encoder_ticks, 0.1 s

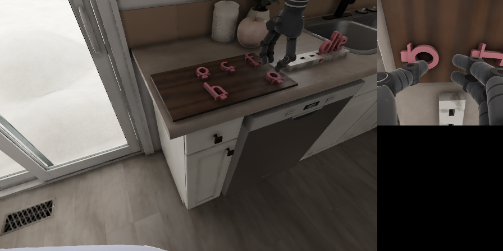R joints 122 17 -115 86 -76 30 116, 844 -30 62, 3 1 -100, 76 65 3, 38, tips 0 -31 176, 15 29 178, -15 30 178. Torso joints 496. Base. Head 22 47. Camera 131 28 401, 63 26 -73, 37 -93 0
3437,2237,743,3029,1182,2385,3373,38,0,-31,176,15,29,178,-15,30,178,496,0,0,2048,2298,2582

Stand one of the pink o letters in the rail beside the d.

3440,2221,718,3023,1195,2408,3380,38,0,-30,176,15,29,178,-15,30,178,497,0,0,2048,2297,2582
